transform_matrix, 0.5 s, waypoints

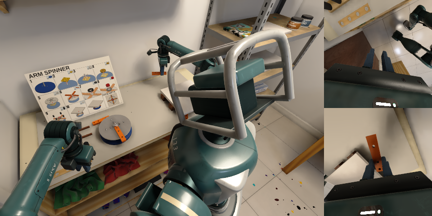R 485 -521 142, 0 -1 -100, 59 -81 1, 21. L 389 220 188, 0 0 -100, -92 -38 0, 22. Base. Camera 41 331 771, 31 -63 -71, -87 -49 5
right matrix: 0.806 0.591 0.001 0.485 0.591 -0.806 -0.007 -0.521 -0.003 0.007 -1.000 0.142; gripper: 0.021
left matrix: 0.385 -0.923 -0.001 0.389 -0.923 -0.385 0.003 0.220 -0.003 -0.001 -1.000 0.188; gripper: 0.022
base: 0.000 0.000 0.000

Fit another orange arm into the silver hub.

right matrix: 0.684 0.729 -0.001 0.499 0.729 -0.684 -0.001 -0.326 -0.002 0.000 -1.000 0.141; gripper: 0.013
left matrix: 0.385 -0.923 -0.001 0.389 -0.923 -0.385 0.003 0.220 -0.003 -0.001 -1.000 0.187
